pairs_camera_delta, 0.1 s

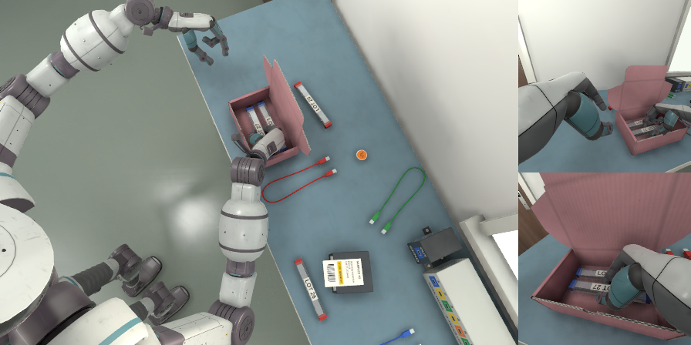R 6 -138 1377, -29 -35 89, 92 -35 16, 10, tips 24 36 153, 23 77 155, 9 56 80. L -132 -363 1262, 45 65 61, -88 45 17, 17, tips 22 -32 153, 23 -84 155, 9 -54 92. Base. Camera 2123, 1 -25 -97

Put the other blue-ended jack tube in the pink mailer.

R: position x=+1 y=+0 z=+1 rotation rx=+0.0 ry=+0.0 rz=+0.1 grip=+1 thumb thumb_x=+0 thumb_y=-1 thumb_z=+0 index index_x=+0 index_y=+1 index_z=+0 middle middle_x=+0 middle_y=-1 middle_z=+0 | L: position x=+0 y=+0 z=+0 grip=-1 thumb thumb_x=+0 thumb_y=+0 thumb_z=+0 index index_x=+0 index_y=+0 index_z=+0 middle middle_x=+0 middle_y=+0 middle_z=+0 | base forward=+0 left=+0 turn_left=+0.0
